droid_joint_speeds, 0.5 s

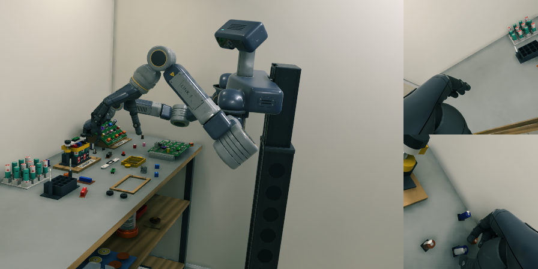R joints 39 68 -63 54 45 -60 0, 692 -358 39, 2 -20 -98, 99 10 0, 13, tips 15 27 124, 15 67 126, 7 43 74, -10 40 66, -22 39 59. L joints 90 96 -46 95 96 -97 9, 394 428 330, 0 0 -100, -100 0 0, 96, tips 15 12 123, 21 -106 124, 4 -106 125, -13 -107 122, -28 -104 102. Torso joints 517. Base. Camera 133 1589 650, 2 -97 -26, -100 -5 9

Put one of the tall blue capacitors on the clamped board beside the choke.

[-0.01, -0.04, -0.01, -0.03, -0.02, 0.05, -0.01, 0.86, 0.000, 0.000, 0.000, 0.000, 0.000, 0.000, 0.000, 0.000, 0.000, 0.000, 0.000, 0.000, 0.000, 0.000, 0.000, 0.00, 0.00, 0.00, 0.00, 0.00, 0.00, 0.00, 0.00, 0.000, 0.000, 0.000, 0.000, 0.000, 0.000, 0.000, 0.000, 0.000, 0.000, 0.000, 0.000, 0.000, 0.000, 0.000, 0.000, 0.000, 0.000, 0.000]
